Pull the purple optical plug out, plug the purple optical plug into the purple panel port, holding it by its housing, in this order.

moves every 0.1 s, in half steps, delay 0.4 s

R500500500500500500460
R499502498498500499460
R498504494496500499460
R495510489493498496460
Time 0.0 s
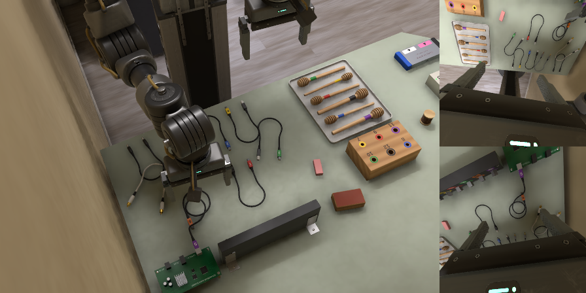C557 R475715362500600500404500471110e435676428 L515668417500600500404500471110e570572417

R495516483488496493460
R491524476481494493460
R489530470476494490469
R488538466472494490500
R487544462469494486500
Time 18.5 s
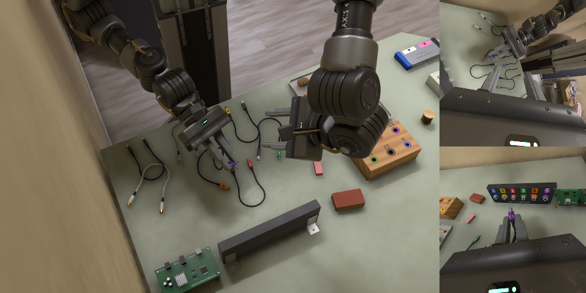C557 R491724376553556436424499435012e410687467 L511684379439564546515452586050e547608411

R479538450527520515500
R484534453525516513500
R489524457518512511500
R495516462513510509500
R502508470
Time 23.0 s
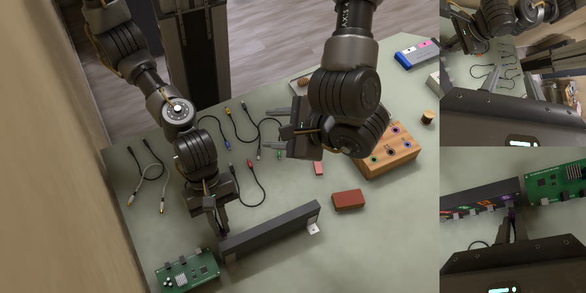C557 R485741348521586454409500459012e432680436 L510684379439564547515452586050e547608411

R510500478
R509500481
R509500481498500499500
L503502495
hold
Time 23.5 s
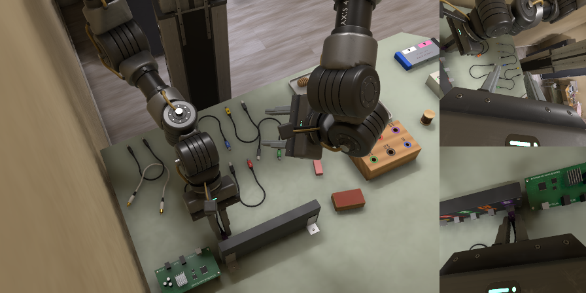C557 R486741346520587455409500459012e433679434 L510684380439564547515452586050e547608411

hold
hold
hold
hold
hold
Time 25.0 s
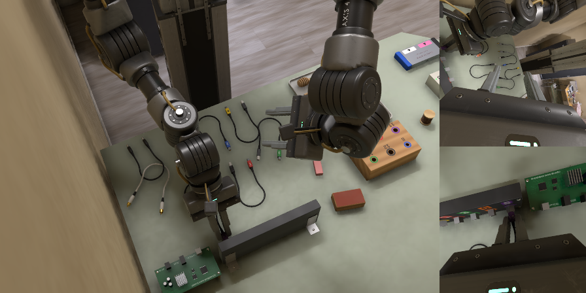C557 R486741346520587455409500459012e433679435 L510684379439564547515451586050e547608411

hold
hold
hold
R501500502500500500514
hold
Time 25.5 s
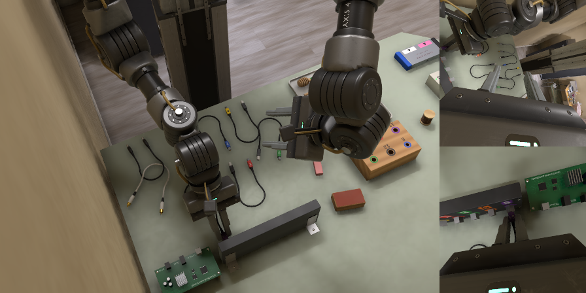C557 R486741346521586454409500459012e433679435 L511684379439564547515451586050e547608411

hold
R500498500
hold
R499494502
R496486507 L500500500
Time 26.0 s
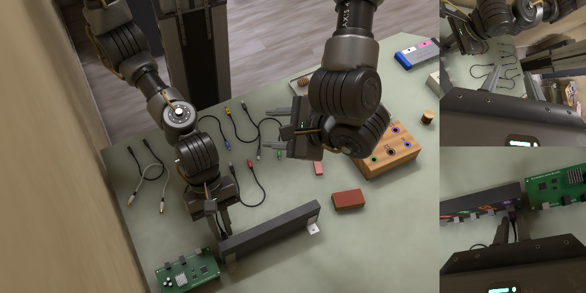C557 R486741347521586454409500459026e433679435 L510684379439564547515451586050e547608411

R494476514
R491464519500500500540
R487452527500500500540
R484440532500500500540
R484438536500500500531
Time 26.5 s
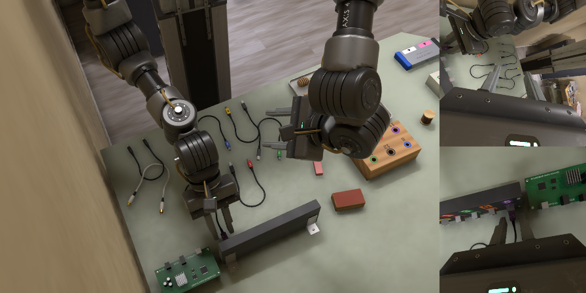C557 R485739347521586454409500459026e431680437 L511684379439564547515451586050e547608411

R485442534
R489458526
R492474517
R496488507
hold
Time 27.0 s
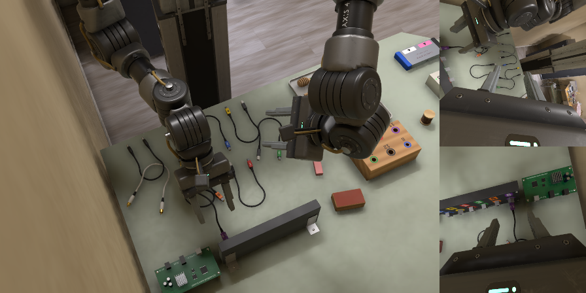C557 R482725355521586454409500459069e424683443 L510684379439564547515451586050e547608411

hold
hold
hold
hold
hold
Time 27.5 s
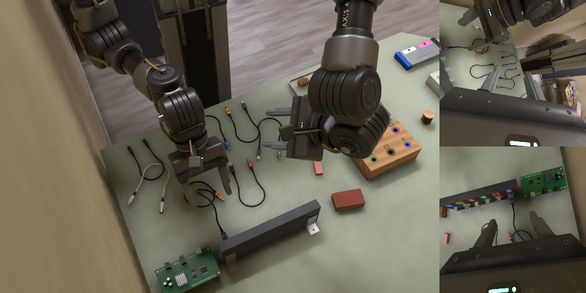C557 R480720358521586454409500459070e422684443 L510684379439564547515451586050e547608411

hold
hold
hold
hold
hold
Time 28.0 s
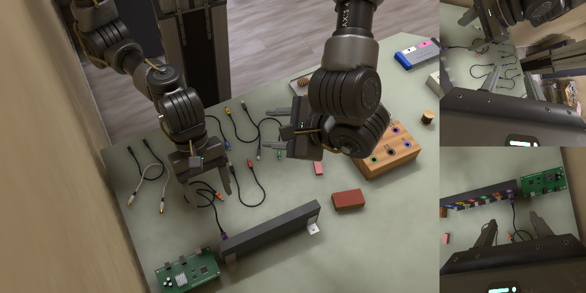C557 R480720358521586454409500459070e422684443 L510684379439564547515451586050e547608411

hold
hold
hold
hold
hold
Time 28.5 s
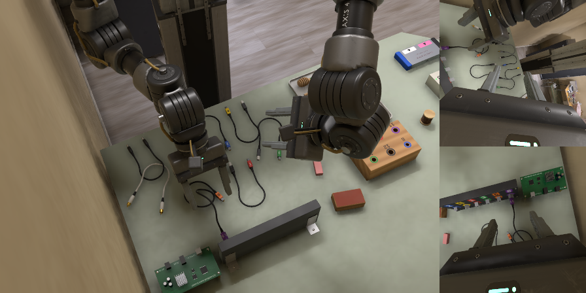C557 R481720358521586454409500459070e422684443 L510684379439564547515451586050e547608411

done
